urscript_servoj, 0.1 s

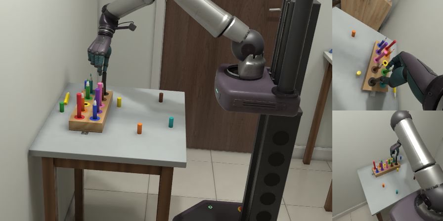R joints 5 58 -35 72 -113 -84 50, 590 -123 149, 0 2 -100, 26 97 2, 14, tips 15 27 124, 15 67 126, 6 43 70, -10 41 63, -21 40 57. Torso joints 701. Base. Camera 344 1515 790, -1 -90 -44, -100 -3 8
servoj([0.0933, 1.0073, -0.6179, 1.2486, -1.9761, -1.4600, 0.8805])
rq_move(219)
set_thumb([0.015, 0.027, 0.124])
set_index([0.015, 0.067, 0.126])
set_middle([0.006, 0.043, 0.070])
set_ring([-0.010, 0.041, 0.063])
set_little([-0.021, 0.040, 0.057])
set_torso([0.701])
set_base([0.000, 0.000, 0.0000])

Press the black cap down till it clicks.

servoj([0.0956, 1.0245, -0.6122, 1.2479, -1.9684, -1.4483, 0.8695])
rq_move(220)
set_thumb([0.015, 0.027, 0.125])
set_middle([0.006, 0.043, 0.072])
set_ring([-0.010, 0.041, 0.064])
set_little([-0.022, 0.040, 0.058])
